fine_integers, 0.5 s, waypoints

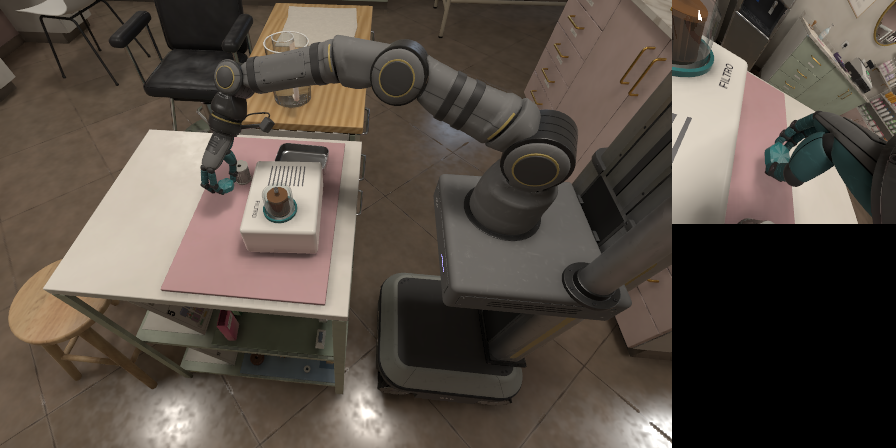R 645 -20 79, -1 1 -100, 51 86 0, 25, tips 13 21 104, 20 58 105, 5 60 105. Base. Camera 346 464 619, 7 -59 -80, -99 -10 -1
64450,-1966,7904,-8336,-30170,-78,2525,1263,2088,10408,1995,5789,10496,454,5956,10503,0,0,0

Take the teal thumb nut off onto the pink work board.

64735,-2047,4912,-8646,-30163,34,1036,1568,5584,8813,1767,4013,9889,437,4127,9701,4,6,0
